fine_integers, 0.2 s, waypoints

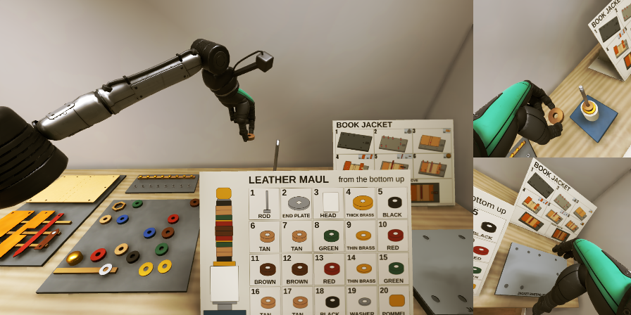R 379 -425 251, 0 0 -100, 97 -26 0, 96, tips 15 -12 123, 21 106 124, 4 106 125, -13 107 122, -28 104 102. L 634 8 276, -6 -16 -99, -95 31 0, 15, tips 14 -26 124, 15 -69 125, 7 -44 69, -10 -41 61, -21 -40 55. Base. Camera 157 6 467, 87 6 -49, 7 -100 -1
37882,-42510,25131,-24921,-19081,55,9600,1495,-1203,12307,2111,10564,12424,395,10632,12533,-1254,10667,12163,-2814,10435,10223,63370,815,27605,17638,-24266,1423,1548,1433,-2590,12400,1503,-6920,12492,678,-4354,6859,-1030,-4113,6074,-2132,-4013,5497,0,0,0

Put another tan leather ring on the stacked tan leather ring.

37867,-42553,25112,-24810,-19183,109,9600,1492,-1201,12307,2112,10562,12425,393,10631,12533,-1256,10666,12164,-2816,10434,10224,64921,-5412,27723,17817,-24195,1505,39,1433,-3290,12300,1603,-6220,12392,678,-4354,6659,-1030,-4213,5874,-2088,-4011,5497,-54,34,-6
